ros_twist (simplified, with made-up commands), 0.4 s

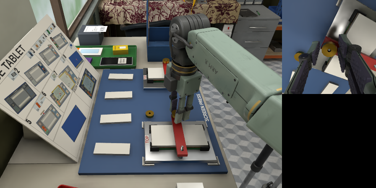R 572 -159 900, 0 0 -100, -17 99 0, 34. Camera 792 234 1333, -20 -74 -64, -96 27 -1

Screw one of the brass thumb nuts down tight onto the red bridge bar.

twist: {linear: {x: 0.006, y: -0.006, z: 0.000}, angular: {x: -0.01, y: -0.01, z: 2.26}}
gripper: {position: 0.034}
